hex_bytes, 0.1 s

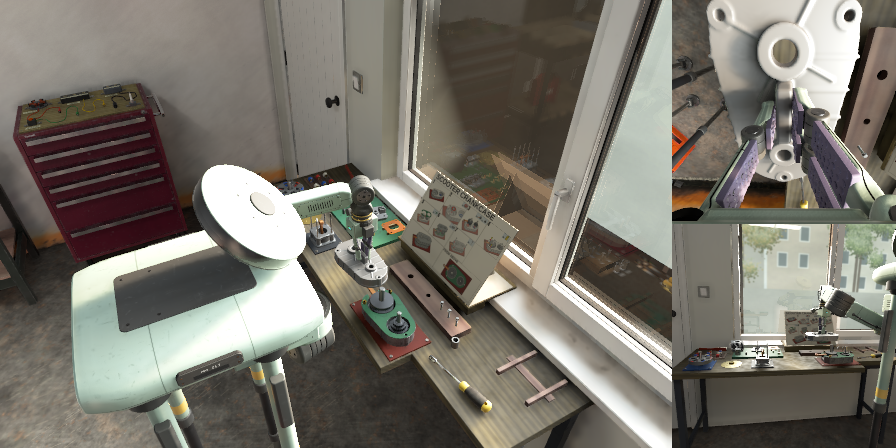R 41 994 1159, 0 100 1, 88 0 48, 14. Base. Camera 1209, -3 60 80, 100 4 0

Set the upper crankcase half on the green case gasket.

6DE8337FA7FC7F8818FF3800800800
